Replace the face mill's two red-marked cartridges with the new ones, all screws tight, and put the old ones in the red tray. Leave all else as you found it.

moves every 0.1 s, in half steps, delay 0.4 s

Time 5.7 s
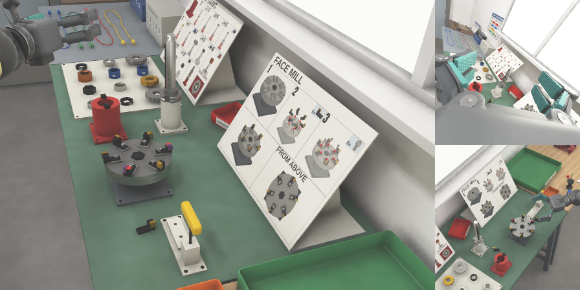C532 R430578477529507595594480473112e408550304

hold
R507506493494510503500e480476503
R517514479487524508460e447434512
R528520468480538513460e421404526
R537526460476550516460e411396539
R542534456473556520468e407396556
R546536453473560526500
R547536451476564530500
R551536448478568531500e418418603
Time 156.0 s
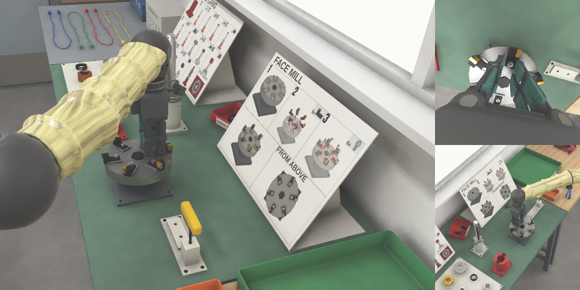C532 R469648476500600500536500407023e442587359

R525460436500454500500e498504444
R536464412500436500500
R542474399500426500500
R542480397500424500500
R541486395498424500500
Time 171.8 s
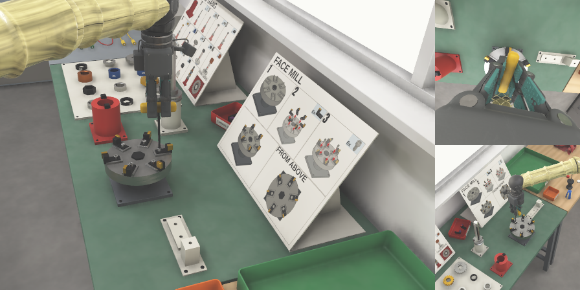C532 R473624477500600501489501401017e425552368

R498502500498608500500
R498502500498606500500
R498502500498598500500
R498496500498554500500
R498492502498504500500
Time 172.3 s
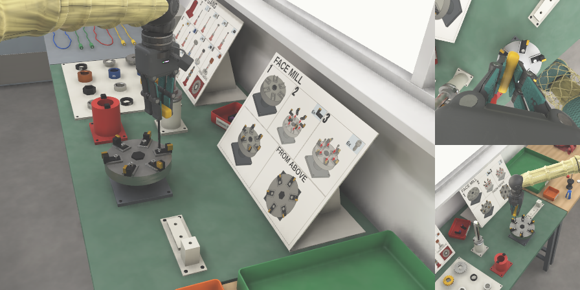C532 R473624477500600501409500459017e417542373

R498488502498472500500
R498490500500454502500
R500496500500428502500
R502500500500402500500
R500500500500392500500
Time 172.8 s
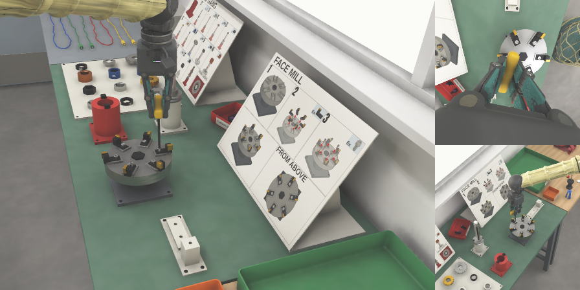C532 R473622478500600500403500477017e413538377

R498498500500390500500
R498498502500392500500
R500500500500394502500
R500502500500400502500e518526487
R500500500500408500500
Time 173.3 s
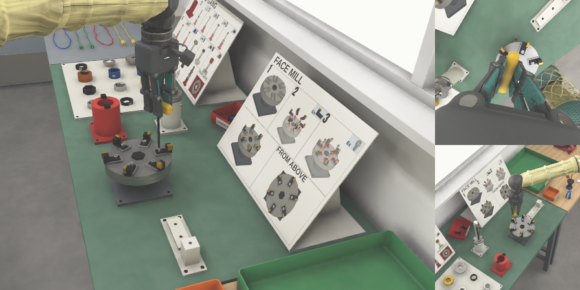C532 R473622477500600500462500408017e421547370

R498498500500408500500
R498500500500402500500
R500502500500396500500
R500500500500396500500
R498500502500396502500
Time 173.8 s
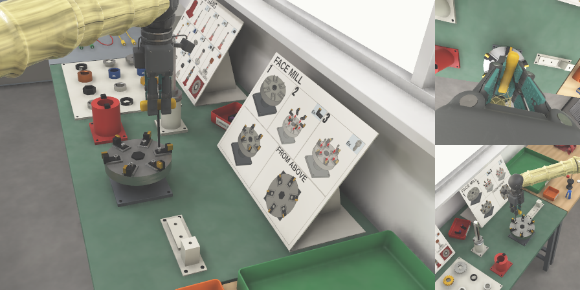C532 R473622477500600500552500415017e427555367

R498500502500396502500
R500502500500394500500
R500500500500394500500
R500500500500396500500
R500500500498398500500
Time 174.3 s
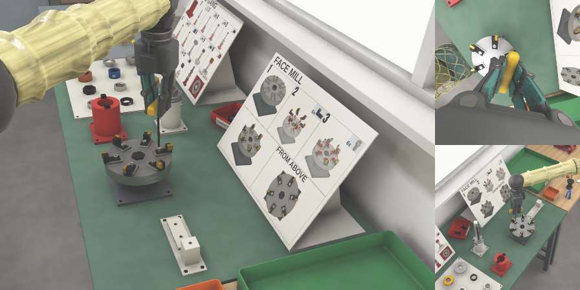C532 R473622477500600500600500498017e432564364

R500500500498398500500
R498500502500400500500
R498500500500400500500
R500498500500400500500
R500500500500400500500
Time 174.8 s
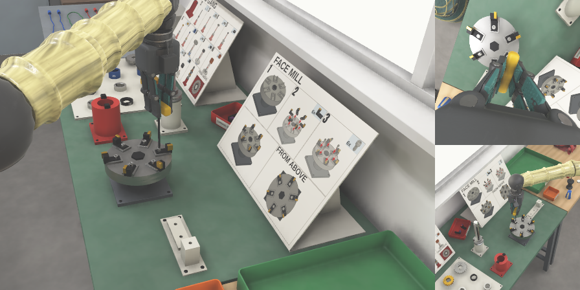C532 R473622477500600500564500577017e436572363

R500500502500398500500
R498500502500398500500
R498502500500414500500
R500502500500452500500
R500504500
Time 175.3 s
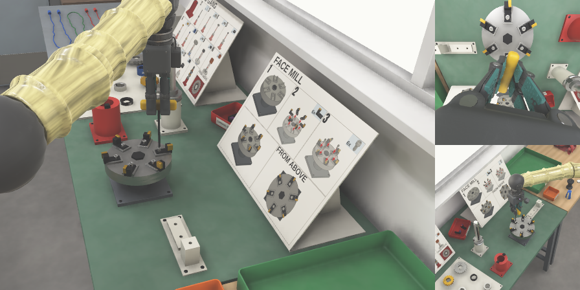C532 R473622477500600500463500593017e439578363

R500508500
R500510500
R498506500500500500500
hold
hold
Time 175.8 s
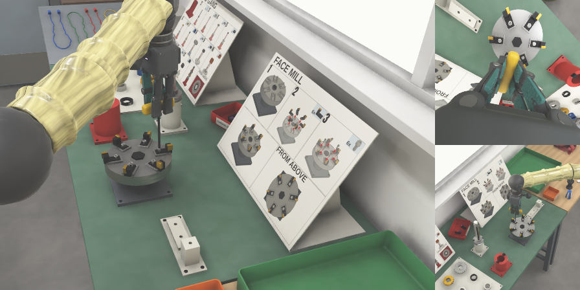C532 R473623477500600500437500577017e440581363

R500502500500544500500
R500502500500586500500
R498502500500600500500
R498502500500602500500
R498502502500602500500
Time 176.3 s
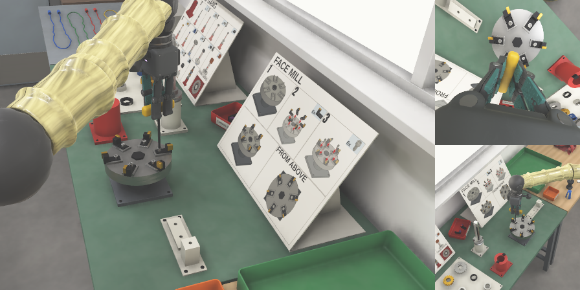C532 R473624477500600500448500585017e439580363

R498502502500602502500
R498502502500602502500
R498502502500602500500
R498502502500602500500
R498502502500602502500
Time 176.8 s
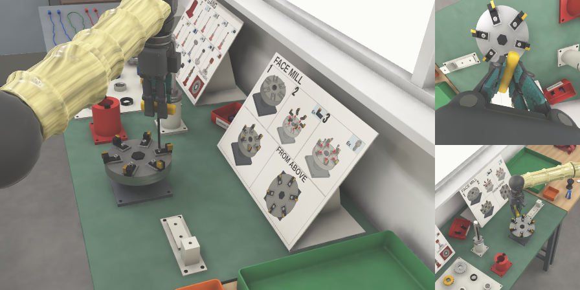C532 R473624477501600500541500591017e437574363

R500502502500602502500
R500502500500602500500
R498502500500602500500
R498502500500604500500
R500502502500608500500
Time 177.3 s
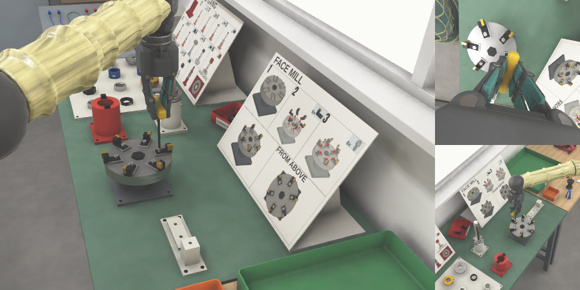C532 R473624477500600500599500517017e433566364

R500502502500608500500
R500502500500606500500
R500502500500606500500
R500502500500606500500
R498502500498606500500
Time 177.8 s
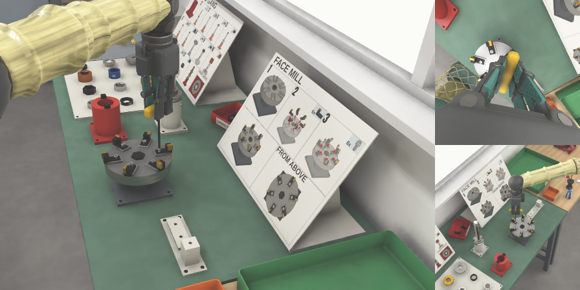C532 R473624478500600500566500425017e429558366

R498502500498608498500
R498502500498608500500
R498502500500606500500
R498502498500606500500
R498502500498608500500
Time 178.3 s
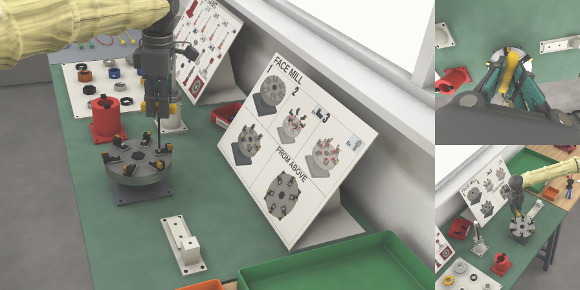C532 R473624477500600500471500404017e422548370

R498502500498606500500
R498500500498582500500
R498494502498532500500
R500490502498490502500
R500488502500466502500
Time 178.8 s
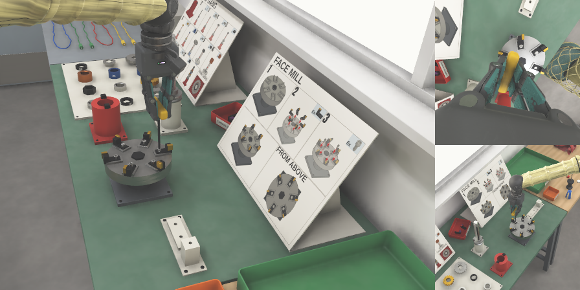C532 R473624477501600501401501483017e413538376

R500492500500444500500
R498496500500416500500
R498500500500396500500
R500500498500390500500
R500500500500390502500
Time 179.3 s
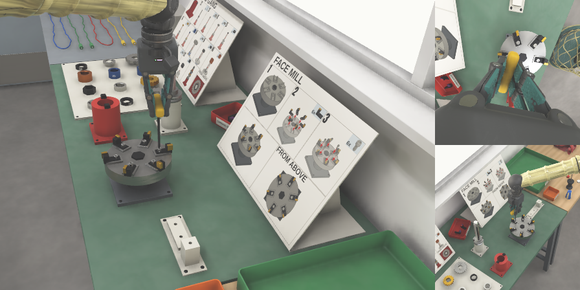C532 R473622477500600500409500459017e414539376

R500500502500390502500
R500502500500390500500
R498500500500392500500
R498498500500394500500
R500500500500396500500
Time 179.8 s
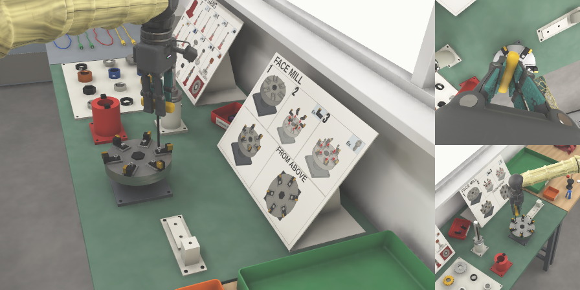C532 R473622478500600500491500400017e423550369

R500502500500396500500
R500500500500396500500
R498500500500394500500
R498500500498394500500
R500500502498394500500
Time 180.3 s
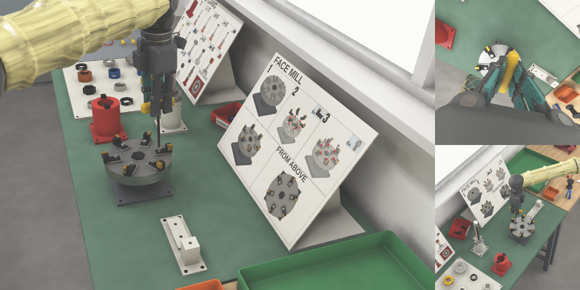C532 R473622477500600500573500432017e429559365

R500500502500394502500
R500500500500396502500
R500500498500398500500
R500500500500398500500
R498500502500398500500
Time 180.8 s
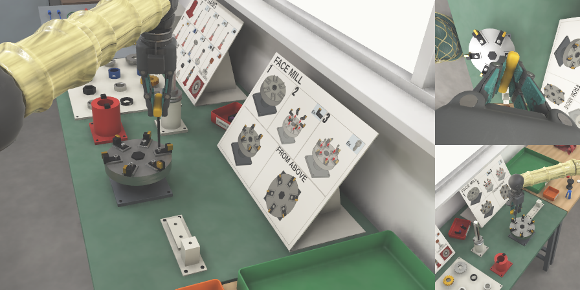C532 R473622477500600500593500536017e434568364

R500500502500400500500
R498500500500402500500
R498500500498400500500
R500500502500398500500
R500500502500400500500
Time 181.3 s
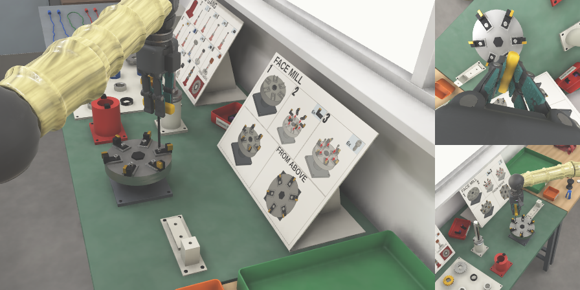C532 R473622477500600500531500595017e437575363

R500500500500410500500
R500502500500446500500
R500506500
R498508500
R498508500
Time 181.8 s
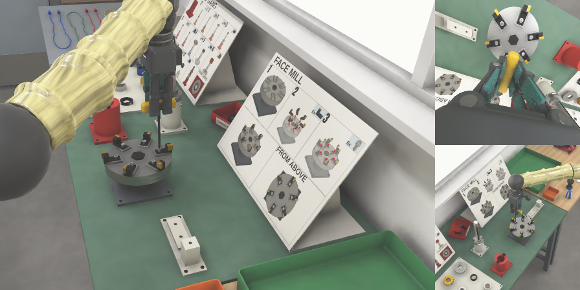C532 R473622477500600500443500582017e440580363

R498506500500500500500
hold
hold
R500502500500542500500
R498502500500586500500
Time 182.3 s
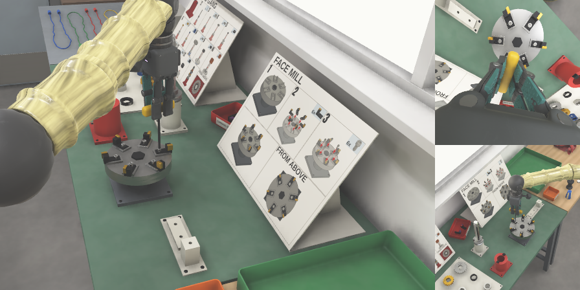C532 R473624477500600500437500577017e440581363

R498502500500602500500
R498502500500602500500
R498502502500602502500
R498502502500602502500
R498502502500602500500
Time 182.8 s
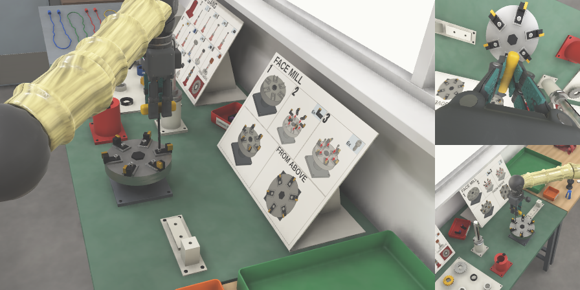C532 R473624477501600500483500599017e439578363

R498502502500602500500
R498502502500602502500
R498502502500602502500
R498502502500600500500
R498502502500600500500
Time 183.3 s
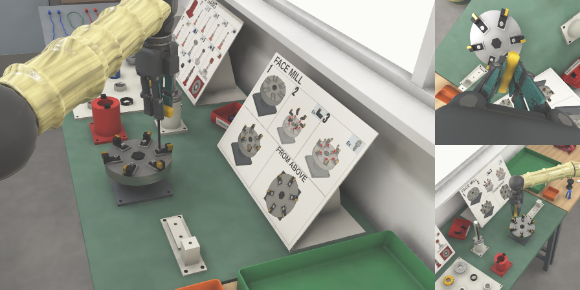C532 R473624477501600500579499561017e436571363

R500502500500602502500e490480503
R500502500500606502500
R500502500500608500500
R498502502500606500500
R498502502500606500500
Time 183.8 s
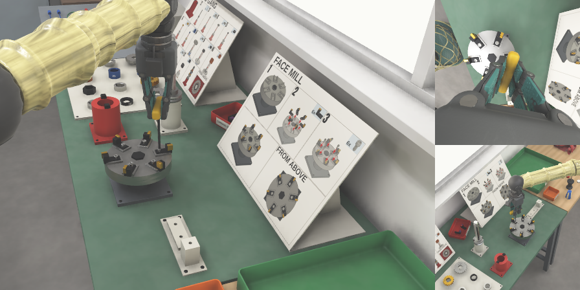C532 R473624477500600500595500468017e432564365

R500502500500608500500
R500502500500606500500
R500502500500606500500
R498502500498608500500
R498502500498608500500
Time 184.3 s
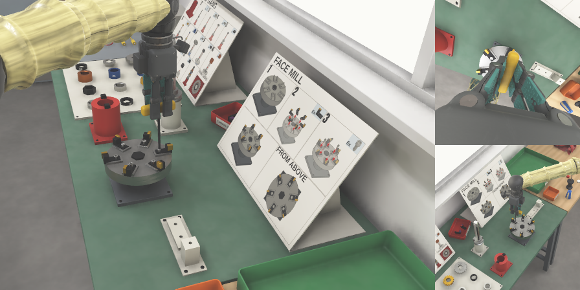C532 R473624477500600500521500402017e427556367

R498502500498606500500
R498502500498606500500
R498502498498608500500
R498502498498608500500
R498500500498582500500
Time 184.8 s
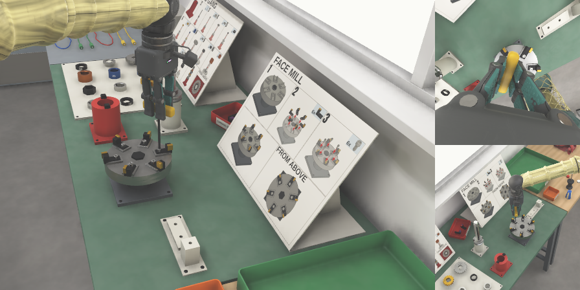C532 R473624477500600501428501431017e420546371

R498494502498532500500
R498490502498490502500
R498488500498466502500
R500492500500444500500
R500498502500416500500
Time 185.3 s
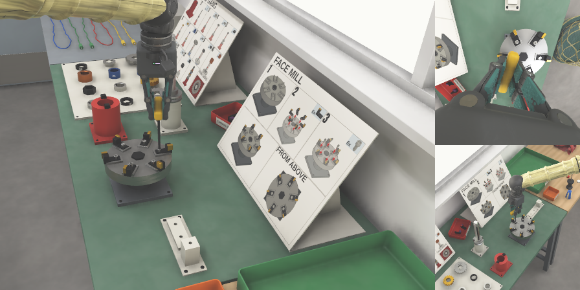C532 R473624477501600500400501491017e413538377

R500500500500396500500
R500500500500390500500
R500498500500392500500
R498500500500392502500
R500500500500394502500
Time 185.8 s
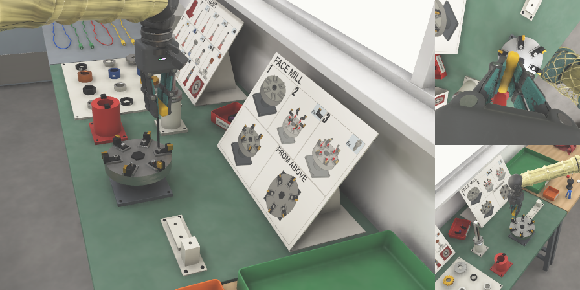C532 R473623478500600500426500433017e419544372

R500500500500394500500
R500500500500394500500
R498500500500394500500
R500502500500396500500
R500502500500396500500
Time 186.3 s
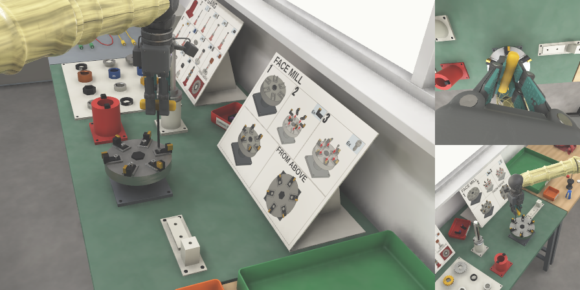C532 R473622477500600500530500405017e427554367

R498500500500396502500
R498500500498394502500
R500500502500394500500
R500500500500396500500
R500498500500396500500
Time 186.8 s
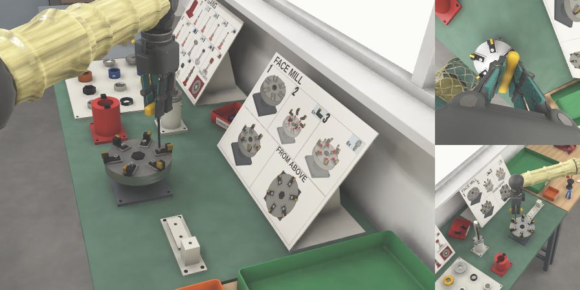C532 R473623477500600500593500464017e432564364

R500500500500396500500
R500500502500398500500
R498500500500400500500
R498500500500398500500
R500500500498398500500
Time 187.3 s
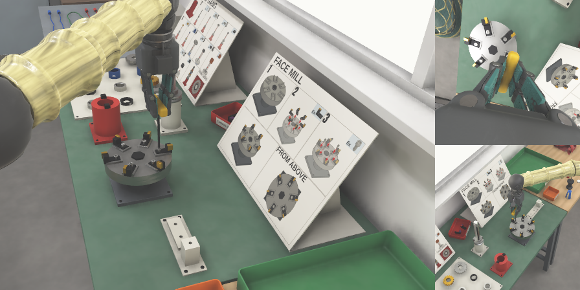C532 R473623477500600500574500568017e436571363

R500500502498400500500
R498500502500400500500
R500500500500400500500
R500500500500406500500
R500504500500442500500
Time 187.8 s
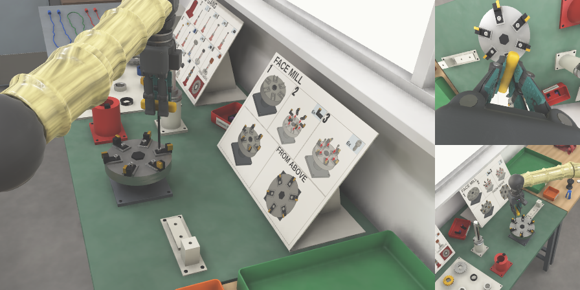C532 R473623478500600500486500599017e439577363

R498506500
R498506500500498500500
R500508500
hold
hold
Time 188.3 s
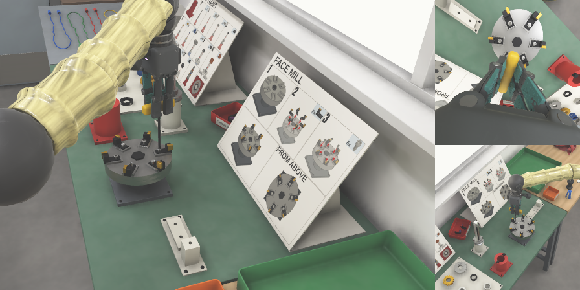C532 R473624477500600500437500577017e440581363

R498502500500540500500
R498502500500580500500
R498502500500594500500
R498502500500594500500
R498502502500594502500
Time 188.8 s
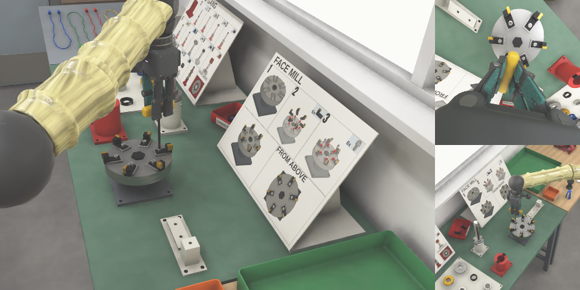C532 R473624477500600500446500584017e440581363

R498502502500594502500
R498502502500594502500
R498502502500594500500e492486503
R498502502500594502500
R498502502500594502500
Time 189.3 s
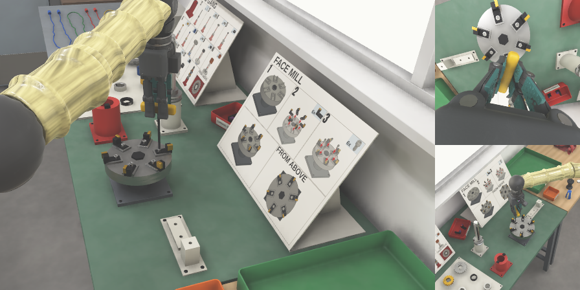C532 R473624477501600500542500591017e438575363

R498502502500594500500
R498502502500594500500
R498502502500594500500
R500502500500596502500
R500502500502594500500
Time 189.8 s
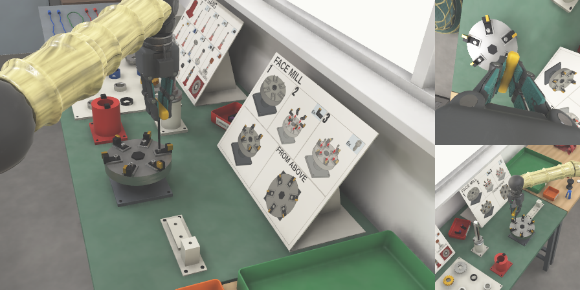C532 R473624477501600500597499523017e435570364

R500502500500594500500
R500502502500594500500
R500502502500594500500
R498502500500594500500
R498502500500594500500
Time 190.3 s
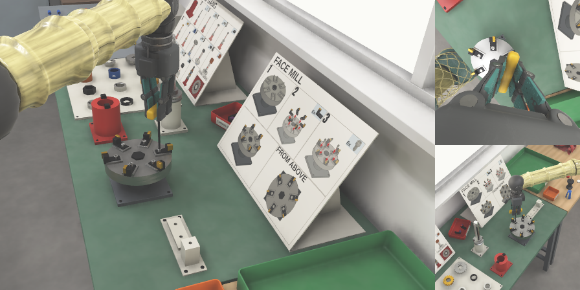C532 R473624477500600500583500445017e431562365

R500502500500594500500
R500502500498594500500
R500502500498594500500
R498502500500594500500
R498502500500594500500
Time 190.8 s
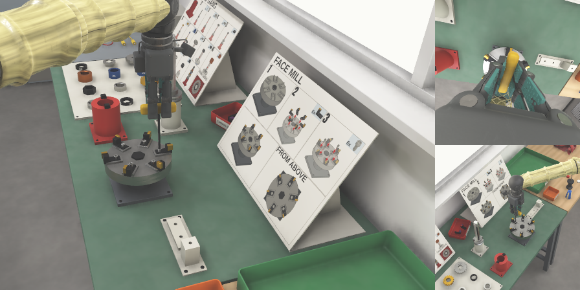C532 R473624477500600501508501400017e426554367

R498502500498594500500
R500502500498596500500
R498504500498592500500
R498504500498570500500
R500500500500474500500
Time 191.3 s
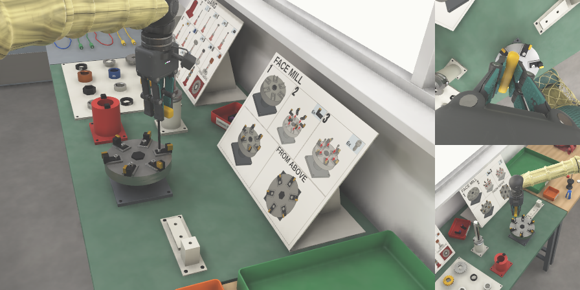C532 R473624477500600501427501431017e420546371

hold
hold
hold
hold
R500500502500508500500
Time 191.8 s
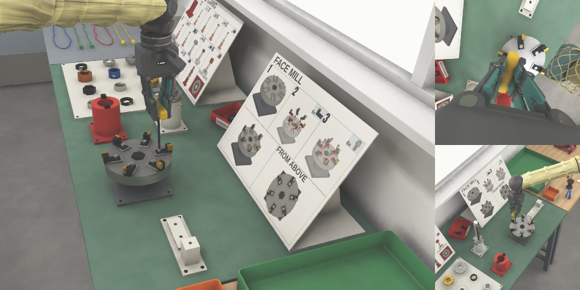C532 R473624477500600501413501450017e418543373

R500498500500514500500
R500492500500510500500
R500486500500498500500
R497480496500470500500
R493476493500442500500
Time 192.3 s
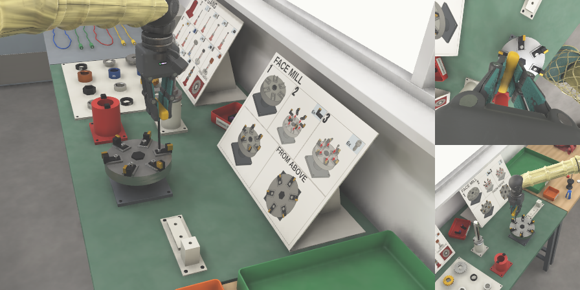C532 R473624477500600501411500455017e417543373

R491478491500418500500
R490484489500400500500
R490488489498394502500
R490492489498392502500
R490492489500392500500
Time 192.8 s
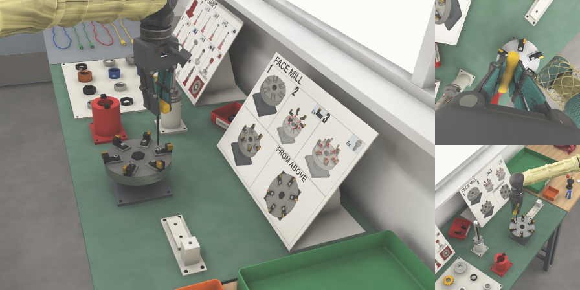C532 R472619476500600501435501424017e419545369

R488492488500392500500
R488492488498392502500
R488496490498392502500
R490496489500392500500
R490496487500392500500
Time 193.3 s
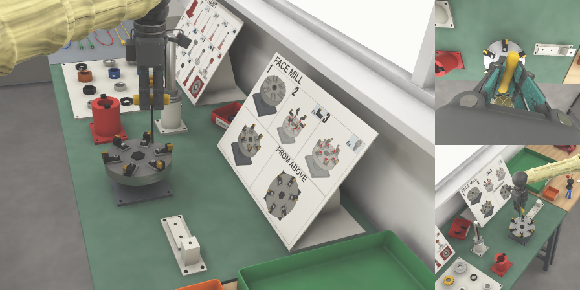C532 R469616472500600500532500405017e426553361

R490496487498392502500
R488498490498392502500
R488500490500392500500
R488500488500392502500
R490498487498392502500
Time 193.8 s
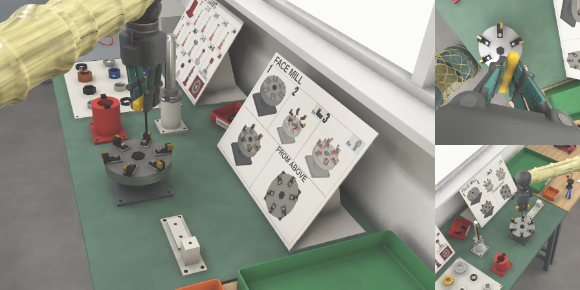C532 R466615469500600499599500490017e431561355

R490500489498394502500
R490500489500396500500
R490500487500398500500
R490502487498398502500
R488504490498396502500
